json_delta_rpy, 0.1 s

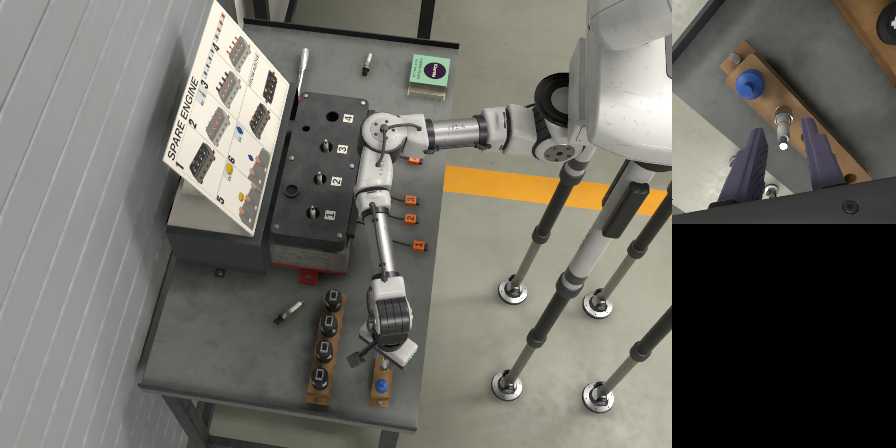R 520 444 83, 0 1 -100, 87 -50 0, 30. Base. Camera 530 1017 1681, 8 -48 -87, -99 -16 0

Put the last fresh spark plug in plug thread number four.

{"arm": {"grip": 0.00}}
